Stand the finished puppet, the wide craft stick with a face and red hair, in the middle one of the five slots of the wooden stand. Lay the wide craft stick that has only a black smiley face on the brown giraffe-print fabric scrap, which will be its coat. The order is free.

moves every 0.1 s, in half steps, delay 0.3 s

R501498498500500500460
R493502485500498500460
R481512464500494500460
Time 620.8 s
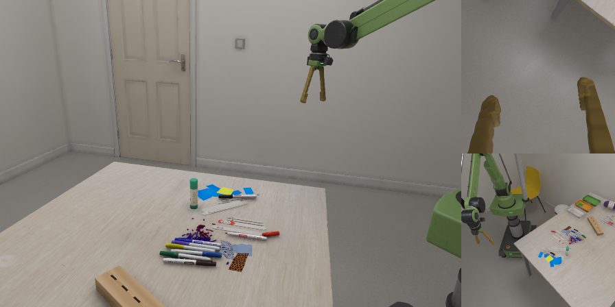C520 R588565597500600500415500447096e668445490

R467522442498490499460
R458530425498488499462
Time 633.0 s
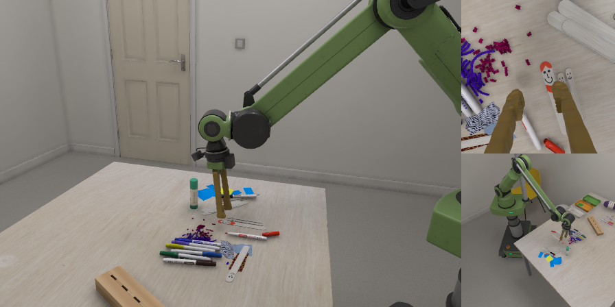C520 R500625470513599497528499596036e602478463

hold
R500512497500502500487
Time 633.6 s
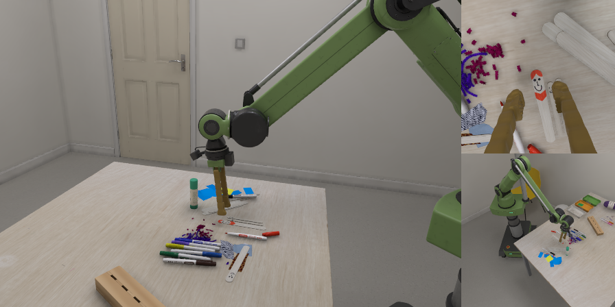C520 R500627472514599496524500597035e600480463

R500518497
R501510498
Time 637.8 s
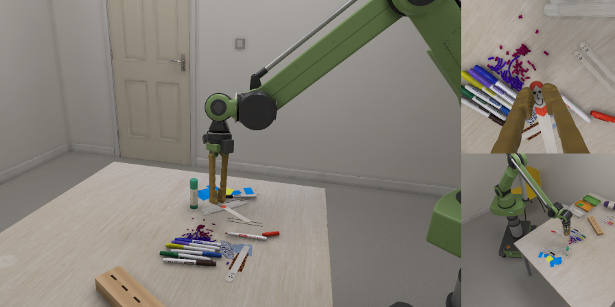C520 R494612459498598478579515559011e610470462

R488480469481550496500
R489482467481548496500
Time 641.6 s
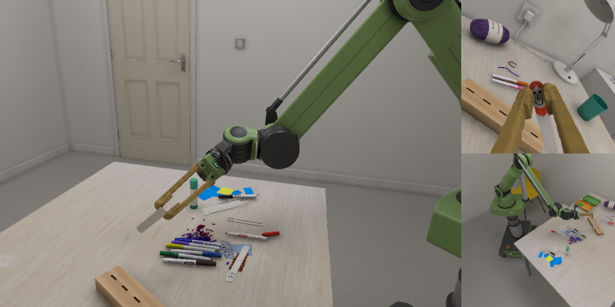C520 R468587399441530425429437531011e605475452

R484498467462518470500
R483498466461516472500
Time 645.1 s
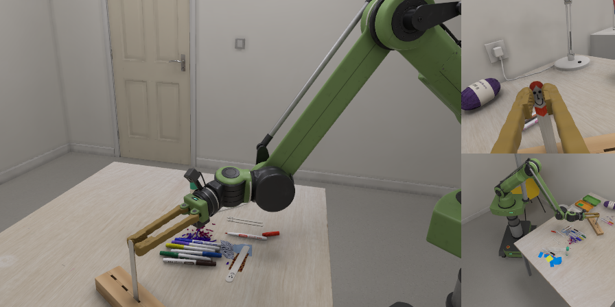C520 R459597383433515427426500568011e593490442

R501508498
R501504498
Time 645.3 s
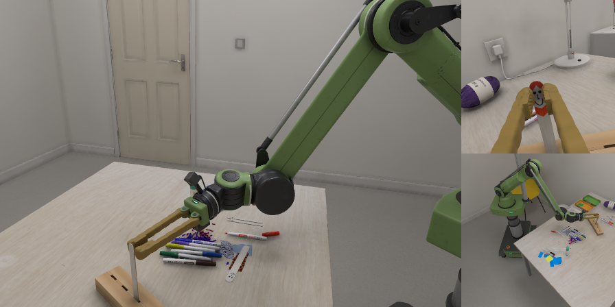C520 R459600383433515427426500568011e592492442

hold
hold
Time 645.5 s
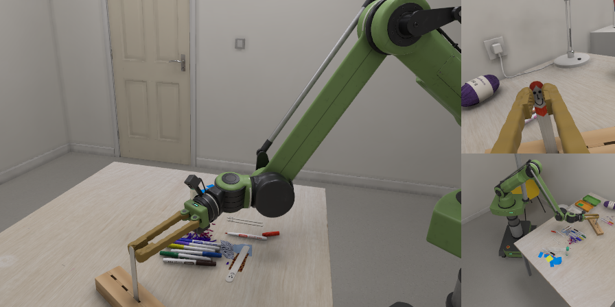C520 R459601383433515427426500568011e591493442

hold
R501498498500500500523
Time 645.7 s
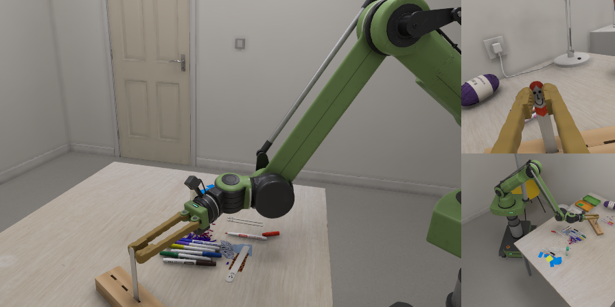C520 R459601383433515427426500568011e591493442

hold
hold
hold
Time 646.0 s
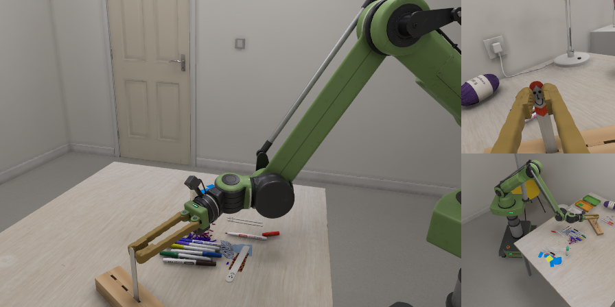C520 R459601383433515427426500568011e591493442

hold
hold
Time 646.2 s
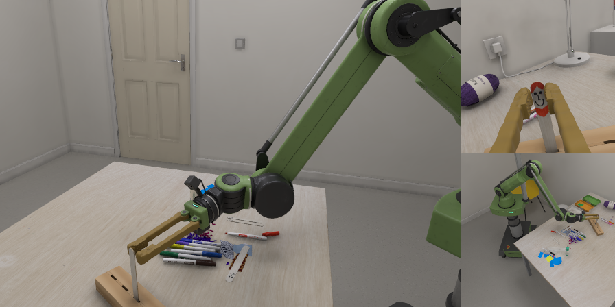C520 R459601383433515427426500568023e591493442

R503498500500500500540
R508494506500500500540
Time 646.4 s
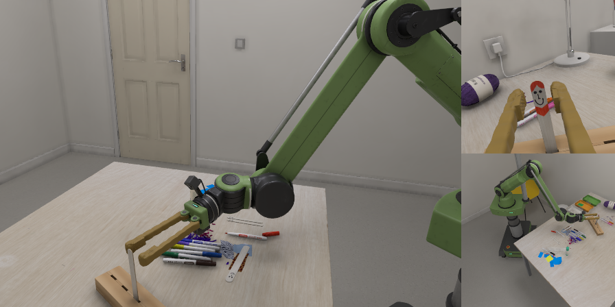C520 R459601383433515427426500568034e591493442

R517486517500500500540
R530474531500500500540
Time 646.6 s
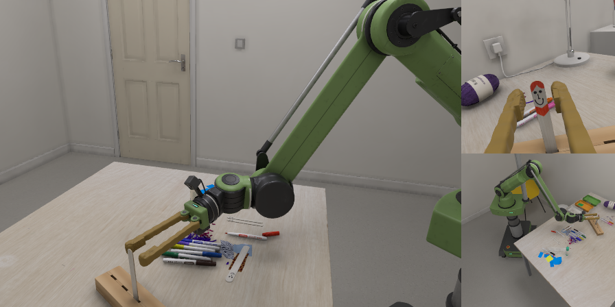C520 R459601383433515427426500568034e592492442

R540466541500500500540
R549460548500500500540
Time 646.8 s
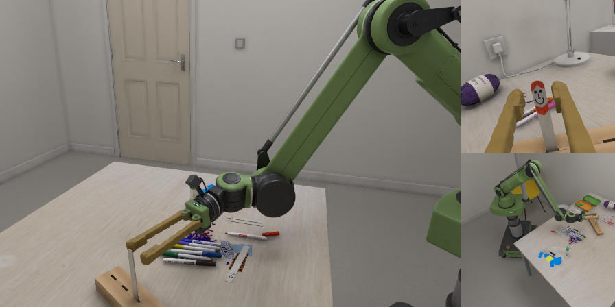C520 R461600385433515427426500568041e593491443

R552458552502500501538
R548460549
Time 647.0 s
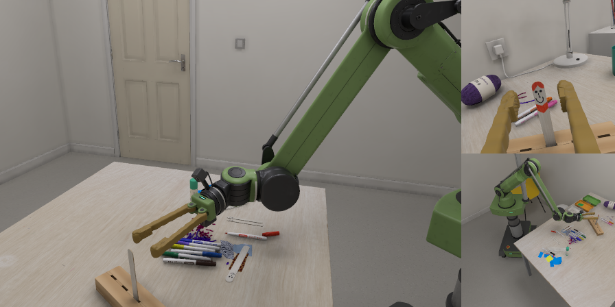C520 R465596390433515427426500568058e596486445

R543466540500498500500
R529476528
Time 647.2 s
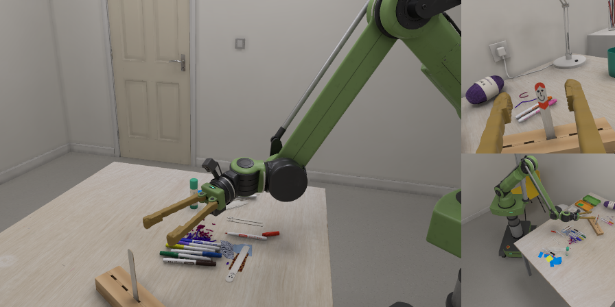C520 R470592396433515428427500568076e600481448

R519484518
R510492507
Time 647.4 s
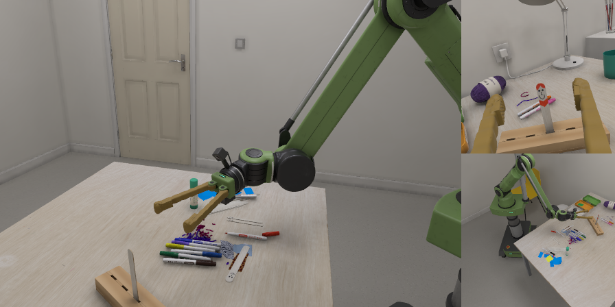C520 R475588401433516427426499568094e604476451

hold
hold
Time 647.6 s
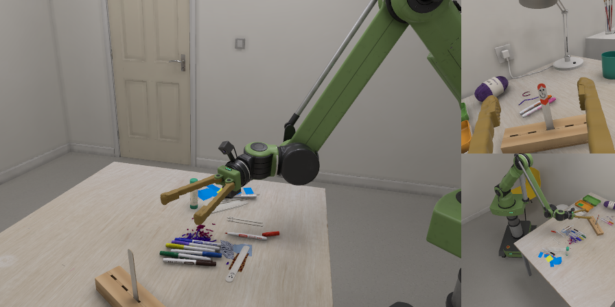C520 R477586403433516427426500567096e605475452

hold
hold
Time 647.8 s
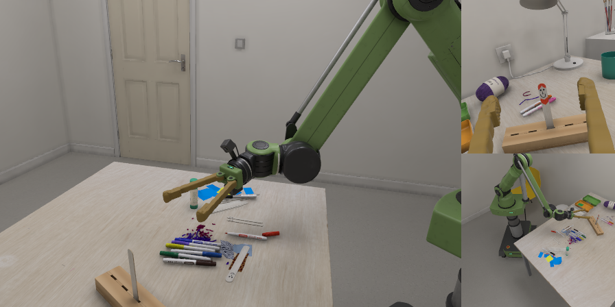C520 R478586403433516427426500567096e606474453

hold
hold
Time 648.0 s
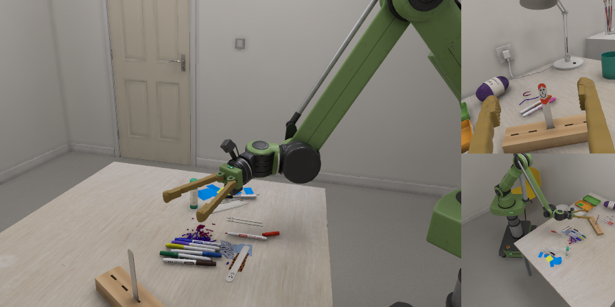C520 R478586403433515427426500567096e606474453

hold
hold
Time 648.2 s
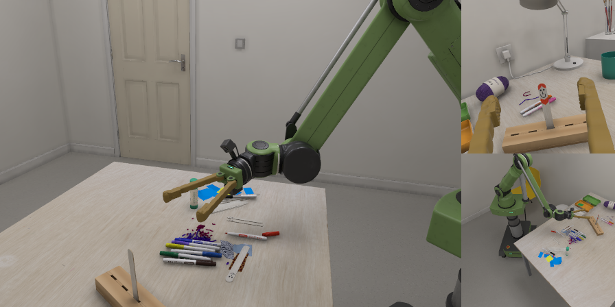C520 R478586403433515427426500567096e606474453

hold
hold
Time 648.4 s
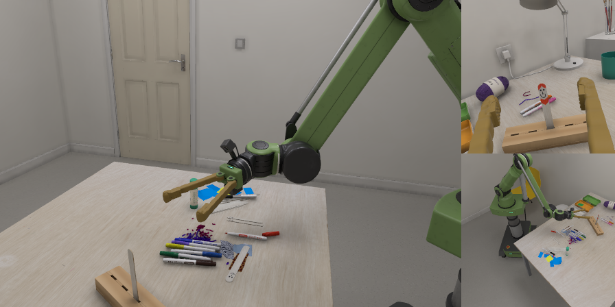C520 R478586403433515427426500567096e606474453

hold
hold
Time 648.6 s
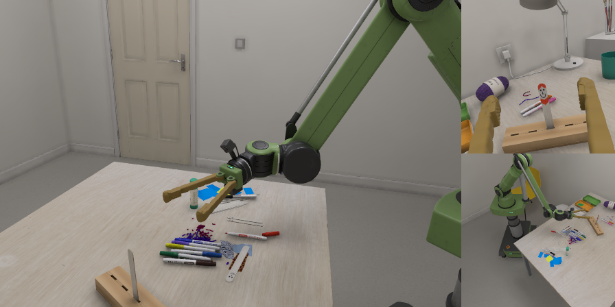C520 R478586403433515427426500567096e606474453

done
